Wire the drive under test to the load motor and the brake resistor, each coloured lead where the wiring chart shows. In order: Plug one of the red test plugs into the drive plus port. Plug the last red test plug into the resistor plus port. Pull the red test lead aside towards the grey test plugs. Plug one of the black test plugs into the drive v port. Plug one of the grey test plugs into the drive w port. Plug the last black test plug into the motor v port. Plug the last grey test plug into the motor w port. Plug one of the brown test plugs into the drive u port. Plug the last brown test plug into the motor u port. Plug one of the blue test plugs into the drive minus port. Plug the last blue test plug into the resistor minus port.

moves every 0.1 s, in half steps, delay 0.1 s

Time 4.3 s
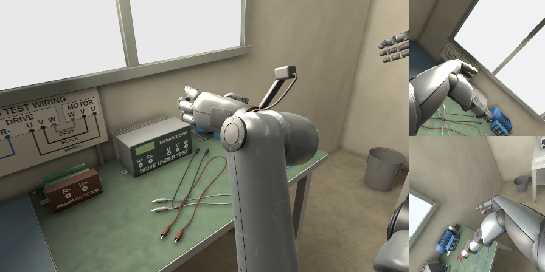C527 R637543469416540536550532581096t517487622i529606624m506607625r482607621e728577422 L503551386506518598599510492096t517513622i529394624m506393625r482393621e525609275

hold
R500496500 L500496500
R500486500e500486500 L500486500e500486500
R500474500e500474500 L500474500e502474499
R500462500e500462500 L500462500e502462499
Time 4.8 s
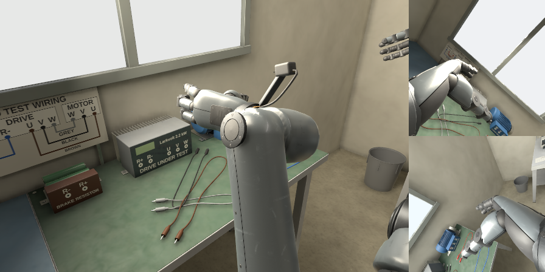C527 R637539469416540536550532581096t517487622i529606624m506607625r482607621e728574422 L503548386506518598599510492096t517513622i529394624m506393625r482393621e525606275

R502452499e500452500 L500452500e496454501
R500444500e500446500 L500444500e492448503
R500450500e500452500 L500450500e496452501
R500454500e500454500 L500454500e500454500
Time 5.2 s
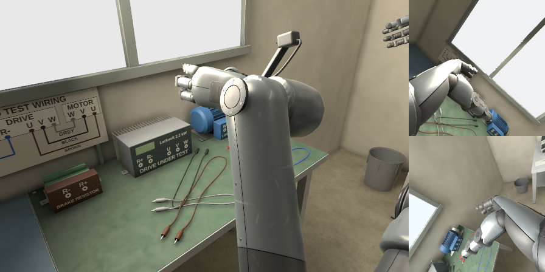C527 R637528469416540536550532581096t517487622i529606624m506607625r482607621e728564422 L503536386506518598599510492096t517513622i529394624m506393625r482393621e524596276

R500456500e500458500 L500456500e502456499
R500454500e500454500 L502454499e500454500
R500456500e500456500 L500456500e500456500
R499456498e500456500 L500456500e500456500
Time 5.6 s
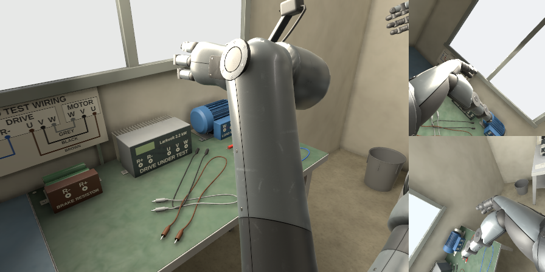C527 R637518469416540536550532581096t517487622i529606624m506607625r482607621e728554422 L503526386506518598599510492096t517513622i529394624m506393625r482393621e524586276

R499456498e500456500 L500456500e500456500
R500458500e500458500 L500458500e502458499
R500458500e500458500 L500458500e502458499
R500460500e500460500 L500460500e504460499
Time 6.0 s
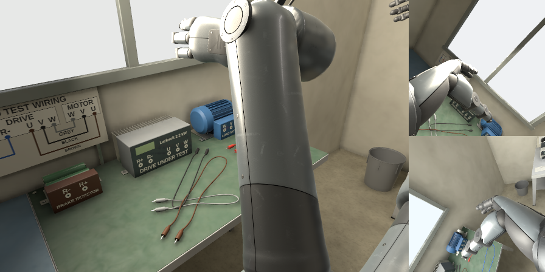C527 R637510469416540536550532581096t517487622i529606624m506607625r482607621e728544422 L503518386506518598599510492096t517513622i529394624m506393625r482393621e524577276

R500466500e502466499 L500466500e508464497
R500478500 L500478500e508476497
Le504490499
hold
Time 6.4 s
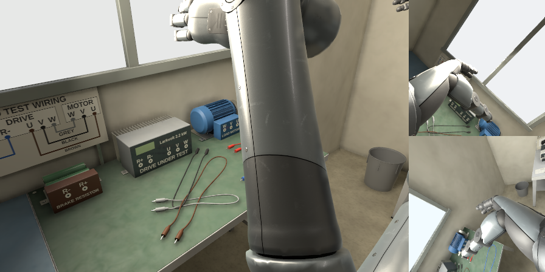C527 R637505469416540536550532581096t517487622i529606624m506607625r482607621e728540422 L503513386506518598599510492096t517513622i529394624m506393625r482393621e525571275

L500498500
hold
hold
B501500499
B508500492
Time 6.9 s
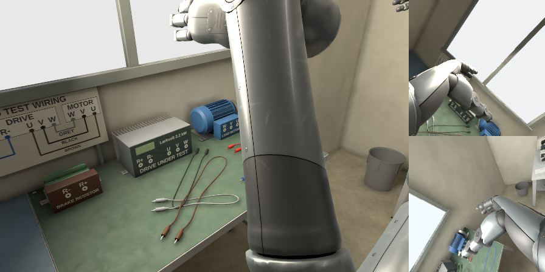C527 R637505469416540536550532581096t517487622i529606624m506607625r482607621e728540422 L503513386506518598599510492096t517513622i529394624m506393625r482393621e525571275

B520500480
R498502507 B534499465
R497504514 L495504515 B545498452
B554497444
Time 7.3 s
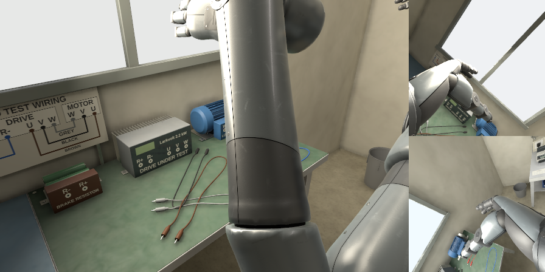C527 R642504475419540542555531577096t517487622i529606624m506607625r482607621e729540424 L502512402513518598598510485096t517513622i529394623m506393625r482393621e514571296

L502500510 B561497440
R504500501 B563496438
B563496437
B559496441
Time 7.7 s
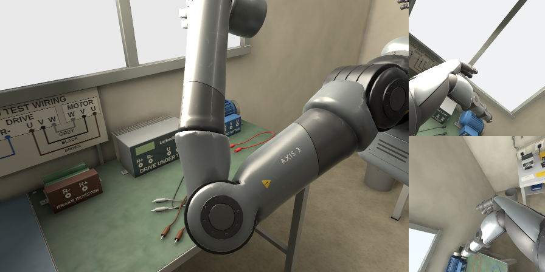C527 R656505496428540556569532565096t517487622i529606624m506607625r482607621e732540428 L505513449530518594594510467096t517513622i529394623m506393625r482393621e497571343

B553497450
B543498459
L501498491 B532499470
R499496492 B518499483
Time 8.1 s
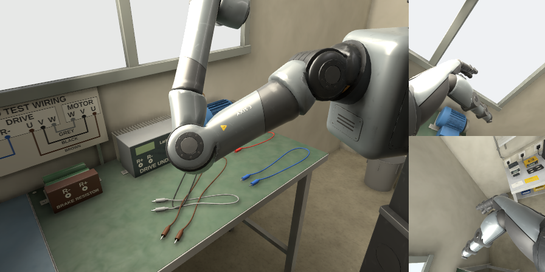C527 R671505511437540567578532554096t517487622i529606623m506607625r482607621e735540431 L515513489545518588588510453096t517513622i529394623m506393625r482393621e491571377

R497496491 L497496486
hold
hold
hold
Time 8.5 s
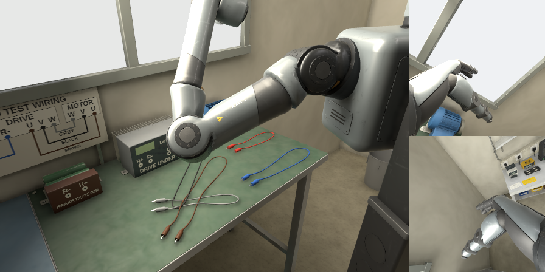C527 R671504510438540567578532554096t517487622i529606623m506607625r482607621e735539431 L515513489545518587588510453096t517513622i529394623m506393625r482393621e491571380

hold
B500500500
hold
Lr501516502
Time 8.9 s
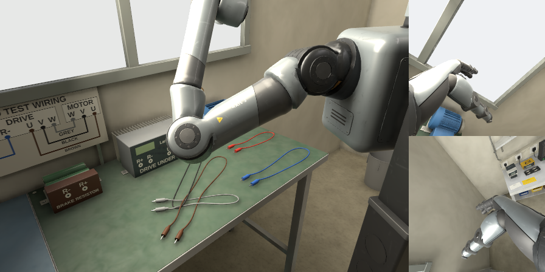C527 R671505512438540567578532553096t517487622i529606623m506607625r482607621e735540431 L515513490545518587588510453096t517513622i529394623m506393625r482393621e491571379

Lr504543493
Lr505562466
Lr503547449
Lr501522459
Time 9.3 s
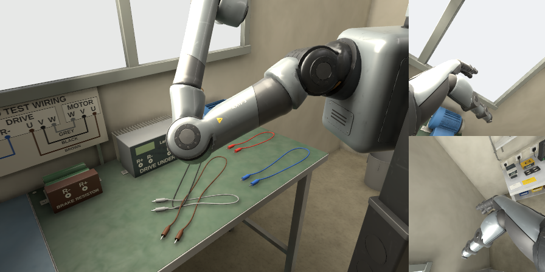C527 R671505511438540567578532554096t517487622i529606623m506607625r482607621e735540431 L515513489545518587588510453096t517513622i529394623m506393625r487450601e491571379

hold
Lr500501493
Lr500500495
L501500502
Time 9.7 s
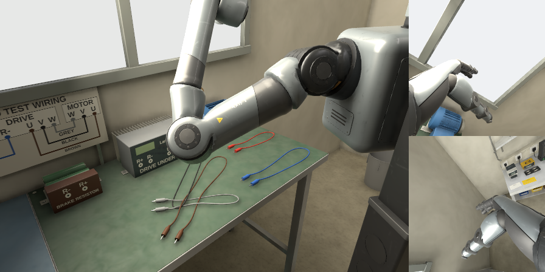C527 R671505511438540567578532554096t517487622i529606623m506607625r482607621e735540431 L515513489545518587588510453096t517513622i529394623m506393625r487460569e491571379

L506502504499502496500
L512506509497506492500
L517508513497508486500
L525510516496510482500e495502521
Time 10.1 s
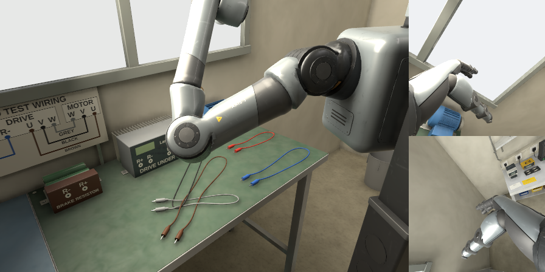C527 R671505511438540567578532554096t517487622i529606623m506607625r482607621e735540431 L517514490548517586587506450096t517513622i529394623m506393625r487460567e490571381

L534514522492514479500e494502530
L539518526490516474500e493498532
L547522530487518471500e491496535
L553524530484518468500e491494539
